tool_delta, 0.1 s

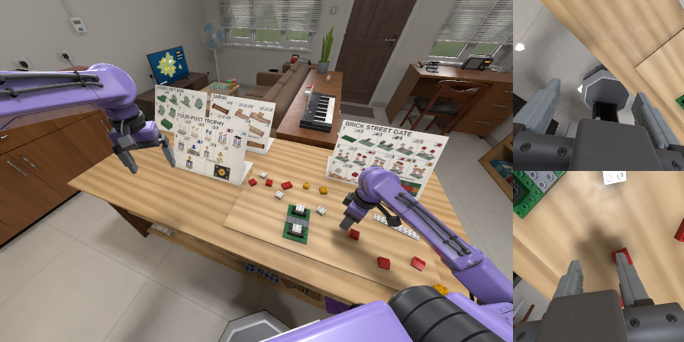R 326 557 309, -2 100 0, 72 1 70, 45. L -300 336 367, 0 100 0, 97 0 25, 94. Base. Camera 671, 0 70 71, 100 0 0

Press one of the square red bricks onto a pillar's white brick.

R464532522499498472500 L500500500 B500500500
